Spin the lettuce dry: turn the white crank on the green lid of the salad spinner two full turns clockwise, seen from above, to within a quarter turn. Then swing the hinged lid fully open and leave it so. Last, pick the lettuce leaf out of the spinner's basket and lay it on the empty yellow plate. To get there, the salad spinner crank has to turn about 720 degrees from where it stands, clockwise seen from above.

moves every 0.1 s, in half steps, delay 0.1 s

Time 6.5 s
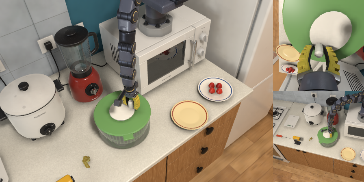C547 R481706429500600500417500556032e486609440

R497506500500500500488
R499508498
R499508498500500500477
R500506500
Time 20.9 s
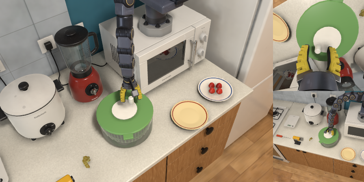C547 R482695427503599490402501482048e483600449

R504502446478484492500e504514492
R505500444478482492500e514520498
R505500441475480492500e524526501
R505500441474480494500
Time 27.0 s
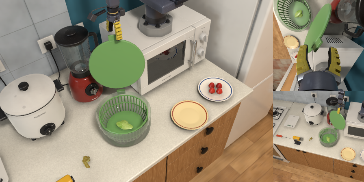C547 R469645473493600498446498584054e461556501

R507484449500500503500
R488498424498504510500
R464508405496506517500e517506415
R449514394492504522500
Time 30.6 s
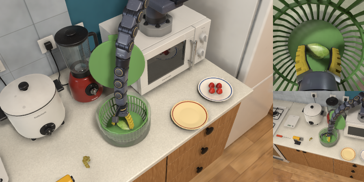C547 R469738425496597476406504533060e479643447

hold
hold
hold
R500500500501500502490
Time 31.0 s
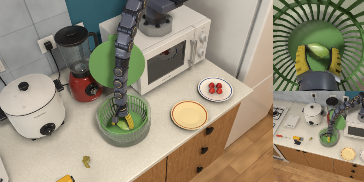C547 R469738425496597476406505533060e479643447

R500498500501500502490
R503500500500500500490
R503500500498500501490
R503498500500500503490
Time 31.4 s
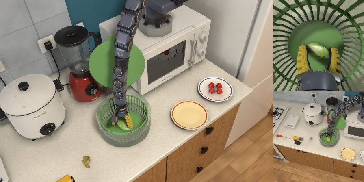C547 R468738425496597476406505533055e479642447

R503494500501500502490
R503492500501498502490
R503492500501498502490
R503490500501500502490
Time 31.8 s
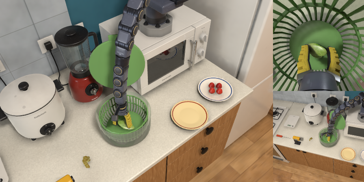C547 R469736425496597476405504532044e480640446

R500488500501500502490
R498488501501500502490
R498486501500500500479
R500484500
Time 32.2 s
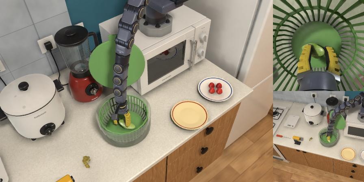C547 R469733425496597476406504533030e480637446

R498482501501500502490
R500482500500500503491
R502480499500500503484
R499478498
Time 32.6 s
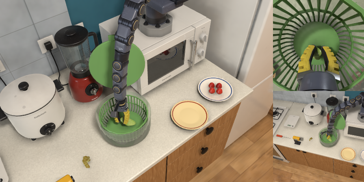C547 R469729425496597476405504532009e481633445

R500478500
R500474500
R500468500
R500456500
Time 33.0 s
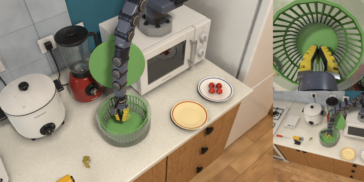C547 R469723425495597476406503533001e480627445

R500442500
R499426498
R498418501
R497414500
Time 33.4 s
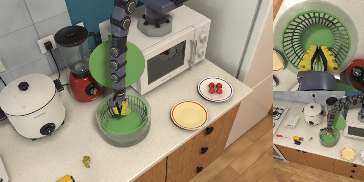C547 R469709425495597476405504532001e476611448

R500416500
R497430500
R500452503
R498476501
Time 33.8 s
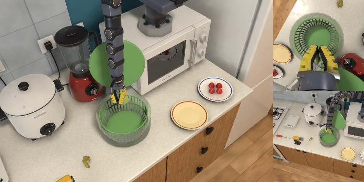C547 R469694425495597476405504532001e472599450

hold
R500500500
hold
hold
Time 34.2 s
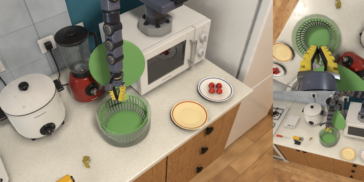C547 R469691425495597476405504532001e471596451

hold
hold
hold
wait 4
Re502496490
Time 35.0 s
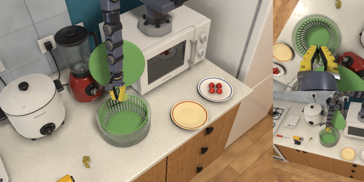C547 R469691425495597476405504532001e471596451

hold
hold
hold
hold
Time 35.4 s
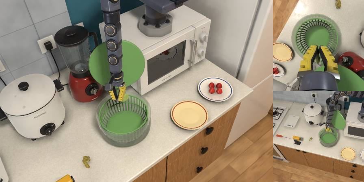C547 R469691425495597476405504533001e472595449

hold
Re504498492
Re504498492
Re505498490
R513500502499496498500e508498494
R531498505496490498500e513498500
R557498512493482498500e519498507
R585498514489474499500
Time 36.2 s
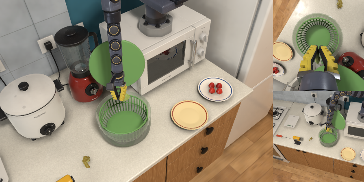C547 R471691426496597476405504530001e472595449

R605496516487468498500
R596498518489470496500
R589500519490472498500
R588498517489472499500
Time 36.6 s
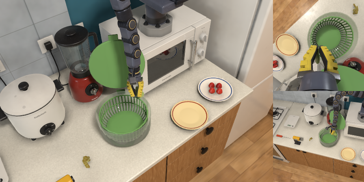C547 R490690429503595468401507510001e479596452

R588498517489470499500
R589498519490470498500
R589498519490472498500e552512493
R591500518490472498500
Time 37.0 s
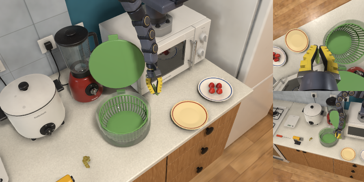C547 R510690433512592462401507487001e487599453

R588500517489472499500
R588500517489472499500
R586506519490470498500
R585516517490470498500e578524489
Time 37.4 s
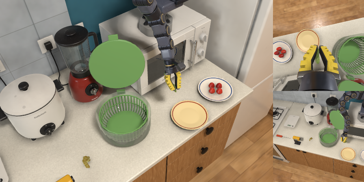C547 R530690437521588458406506466001e500601451

R575534515489470499500e582538491
R564552514490472498500e565556500
R549568511490474498500e559568502
R535576504490478501500e574572498
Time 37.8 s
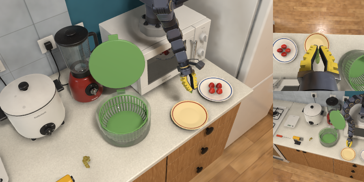C547 R547697440532585457417504445001e516610450

R526576506494482500500e576572496
R519568504496488498500e561568501
R512552505496494498500
R504534502
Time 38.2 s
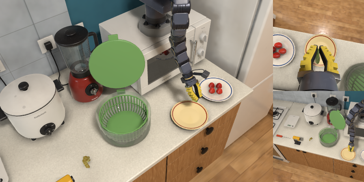C547 R553715441538582458426500433001e533628450

R501520502
hold
hold
hold
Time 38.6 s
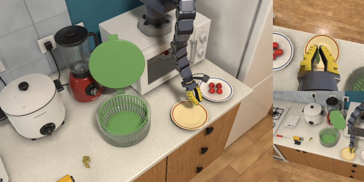C547 R554719441539582457426500433001e534631450

hold
R500512497
R502524496
R505530496
R505530496
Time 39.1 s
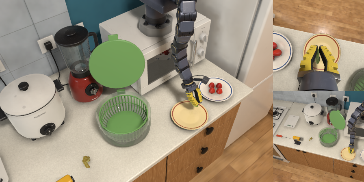C547 R554722440539582457426500433001e536635451

R504528499
R503522497
R501518502
R500508500500500500510
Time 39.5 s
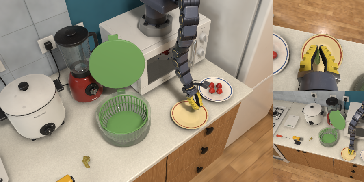C547 R555727440538582457426500433002e538639452

R497506500500500500508
R495506494500500500508
R491508492
R485512489500498500511e477512488
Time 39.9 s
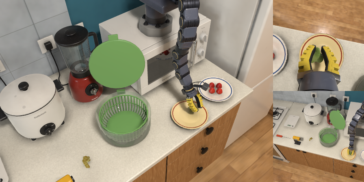C547 R554729439538582457426500433021e537641452

R484518484e468516487
R482520481500500500513e468518490
R482520481e469518492
R484518484500500500517e469518495
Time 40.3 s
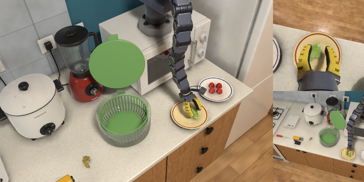C547 R550733435539582458426500433046e530645449

R486516486
R487512488500500500509
R492506494
R496498498
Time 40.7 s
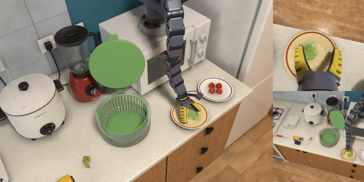C547 R547736433538582458426500433071e526647449

R496482501
R494464502
R490448503
R488434502
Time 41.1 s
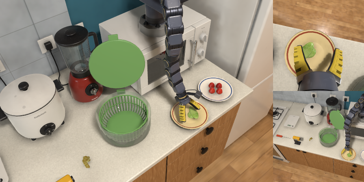C547 R546732433538582458426500433072e525643448

R488432505
R488434505
R490446503
R493462504
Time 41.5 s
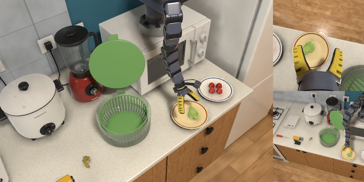C547 R544718434538582458426500433072e523629445

R497482500
R499494498
hold
hold
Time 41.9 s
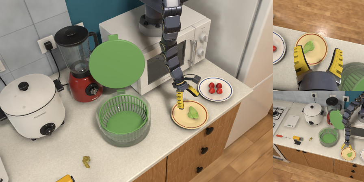C547 R543712434538582458426500433072e522624445

hold
hold
hold
hold
hold
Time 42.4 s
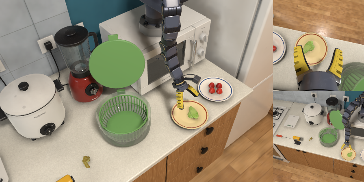C547 R543712434539582458426500433072e522624445

hold
hold
hold
hold
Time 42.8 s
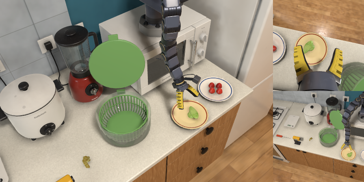C547 R543712434539582458426500433072e522624445

hold
hold
hold
hold
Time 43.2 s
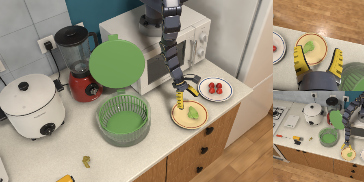C547 R543712434539582458426500433072e522624445

done
